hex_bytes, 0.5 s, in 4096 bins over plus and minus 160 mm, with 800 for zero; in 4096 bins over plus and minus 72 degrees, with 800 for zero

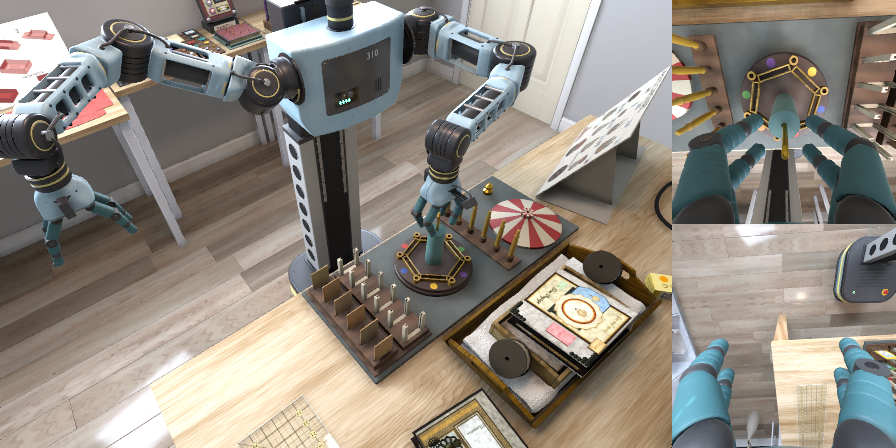R -488 544 537, 0 100 0, 84 0 55, 112, tips 19 -66 131, 19 66 131, -19 66 131, -19 -66 131. L 181 707 694, 0 100 0, -84 0 -55, 43, tips 18 30 131, 19 -29 131, -19 -29 131, -19 29 131. Base. Camera 870, -5 71 70, 100 7 0

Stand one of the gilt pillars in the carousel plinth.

8008008008008008000008008008008008008008008008008008008003FF5E88078008008009B0800800800800800800800800800800800800800800800
